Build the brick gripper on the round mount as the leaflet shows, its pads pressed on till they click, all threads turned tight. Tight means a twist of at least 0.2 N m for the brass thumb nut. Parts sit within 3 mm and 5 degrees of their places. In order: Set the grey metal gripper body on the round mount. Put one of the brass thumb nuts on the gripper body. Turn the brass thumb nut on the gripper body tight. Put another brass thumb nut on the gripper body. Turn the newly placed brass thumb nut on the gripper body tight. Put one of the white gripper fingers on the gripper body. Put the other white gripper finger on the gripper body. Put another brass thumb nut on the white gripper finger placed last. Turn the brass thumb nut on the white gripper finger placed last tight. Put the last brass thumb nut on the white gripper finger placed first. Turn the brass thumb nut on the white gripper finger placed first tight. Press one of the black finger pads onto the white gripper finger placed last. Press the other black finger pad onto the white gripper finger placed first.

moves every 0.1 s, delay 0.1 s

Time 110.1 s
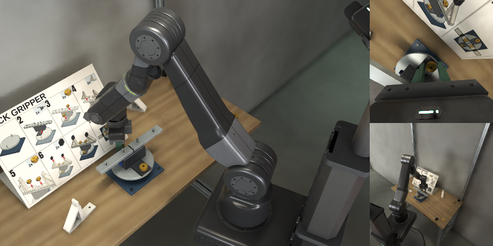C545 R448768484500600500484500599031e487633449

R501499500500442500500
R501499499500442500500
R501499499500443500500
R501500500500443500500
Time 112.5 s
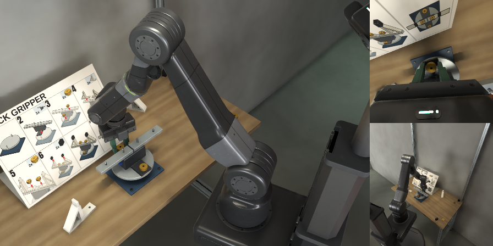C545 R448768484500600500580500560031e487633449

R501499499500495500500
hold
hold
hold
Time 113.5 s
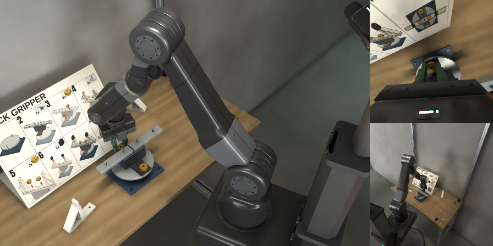C545 R448768483500600500592500538023e487633449

R501499500500558500500
R501499500500558500500
R501499500500557500500
R501499500500557500500
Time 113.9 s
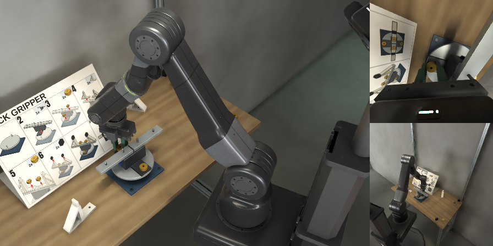C545 R448768483500600500589500454023e487633449

R501499500500558500500
R501499500500558500500
R501499500500558500500
R501499500500558500500
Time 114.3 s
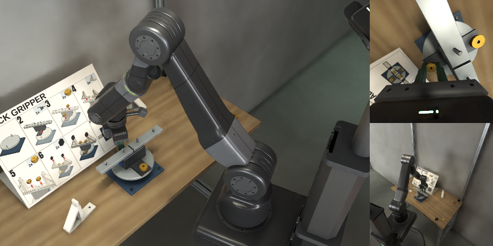C545 R448768483500600500522500403023e487633449

R501499500500557500500
R501499500500557500500
R501499500500558500500
R501499500500558500500
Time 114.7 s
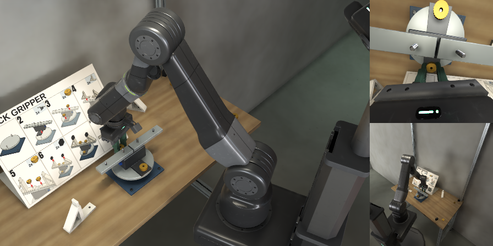C545 R448768484500600500440500420023e486633449

R501499500500557500500
R501499500500557500500
R501499500500558500500
R501499500500558500500
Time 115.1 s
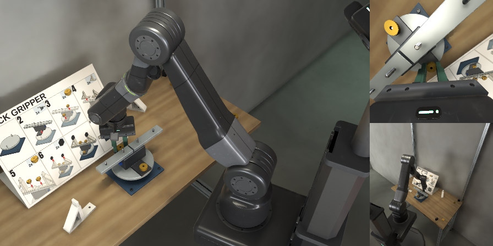C545 R448768484500600500400500494023e486633449

R501499500500558500500
R501499500500558500500
R501499500500557500500
R501499500500557500500
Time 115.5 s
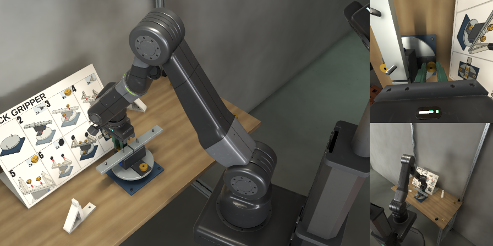C545 R448768484500600500432500573023e486633449

R501499500500558500500
R501499500500554500510
R501499500500533500508
R501499500500512500500
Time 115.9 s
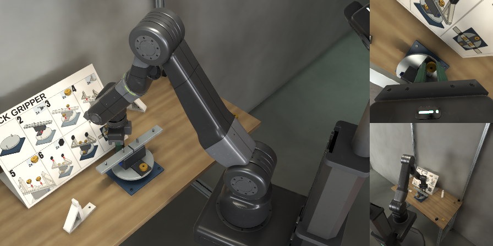C545 R448768483500600500509500600023e486633449

hold
hold
hold
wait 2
R501499500500476500500
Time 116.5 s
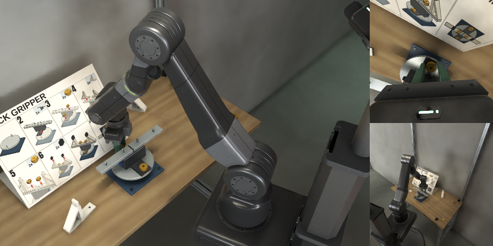C545 R448768484500600500520500598031e486633449

R501499500500453500500
R501499499500445500500
R501499499500444500500
R501499500500444500500
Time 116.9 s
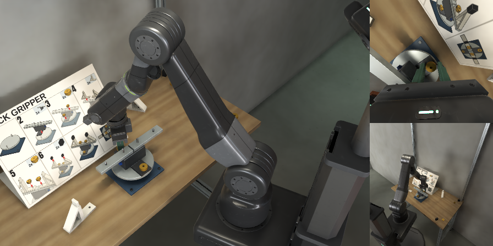C545 R448768484500600500465500594031e487633449

R501500500500444500500
R501500500500444500500
R500499499500444500500
R500499499500444500500
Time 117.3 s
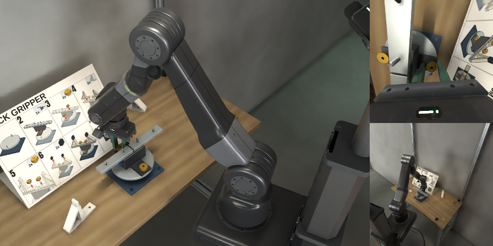C545 R448768484500600500407500536031e486633449

R501499500500444500500
R501500500500444500500
R501500500500444500500
R501499499500444500500
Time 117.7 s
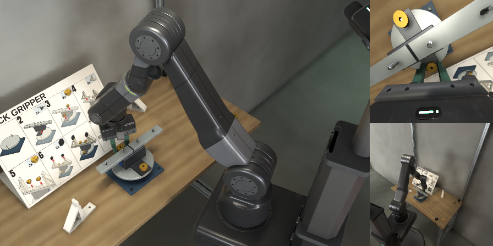C545 R448768484500600500411500453031e487633449

R501499499500444500500
R501499500500444500500
R500500500500444500500
R500499500500445500500
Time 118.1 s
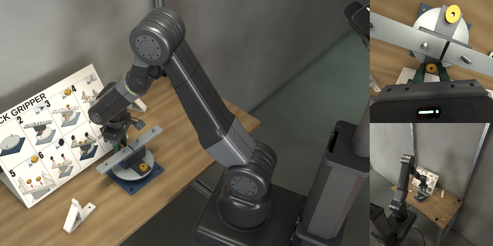C545 R448768484500600500476500403031e487633449

R501499500500445500500
R501499500501444500500
R501500499501444500500
R501500499500444500500
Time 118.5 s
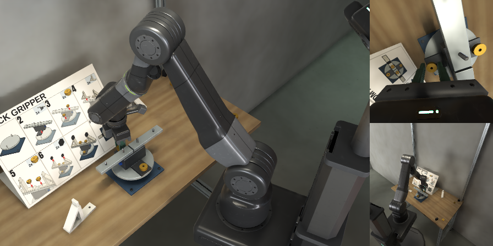C545 R448768484500600500557500418031e487633449

R501499500500444500500
R501499500500444500500
R501499499500444500500
R501499500500444500500
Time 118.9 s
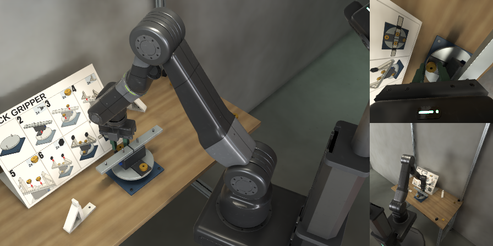C545 R448768484500600500599500488031e487633449

R501499500500448500469
R501500500500468500500
R500500499500488500500
hold
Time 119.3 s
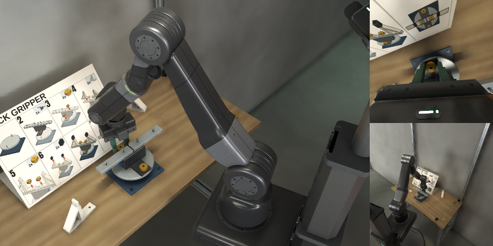C545 R448768484500600500584500554031e487633449

hold
hold
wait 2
R501499500500524500500
R501499500500548500500
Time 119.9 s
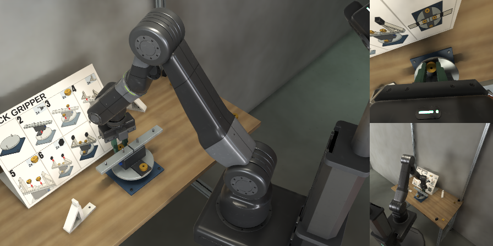C545 R448768484500600500583500556023e486633449

R501499500500555500500
R501499500501555500500
R501499500501556500500
R501499500500556500500
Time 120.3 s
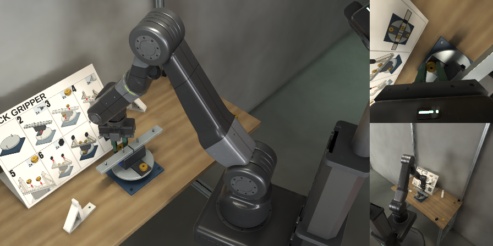C545 R448768484500600500599500483023e486633449

R501499500500556500500
R501499500500556500500
R501499500500556500500
R501499500500556500500
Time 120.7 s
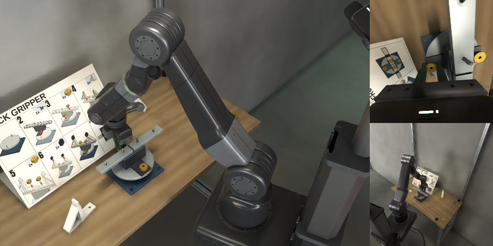C545 R448768484500600500552500415023e486633449

R501499500500556500500
R501499500500556500500
R501499500501556500500
R501499500501556500500
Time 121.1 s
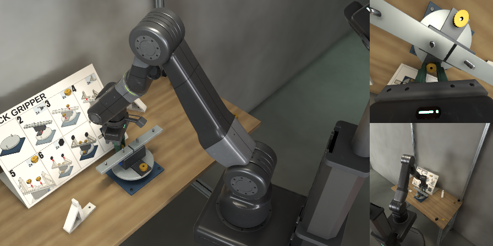C545 R448768483500600500471500404023e486633449

R501499500500556500500
R501499500500556500500
R501499500500556500500
R501499500500556500500
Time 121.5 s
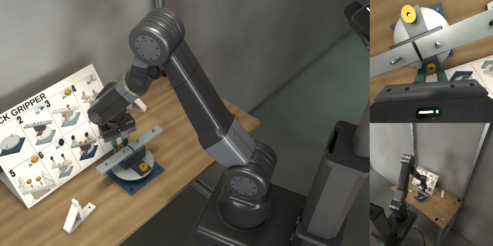C545 R448768483500600500409500458023e486633449

R501499500500556500500
R501499500500556500500
R501499500501556500500
R501499500501556500500
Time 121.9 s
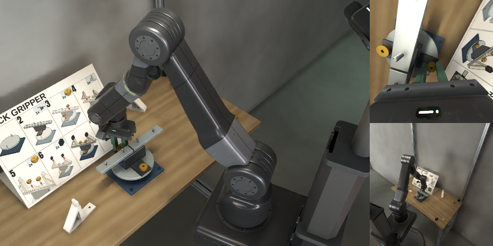C545 R448768483500600500409500540023e486633449

R501499500500556500500
R501498500500556500500
R501498500500556500500
R502498500500552500510
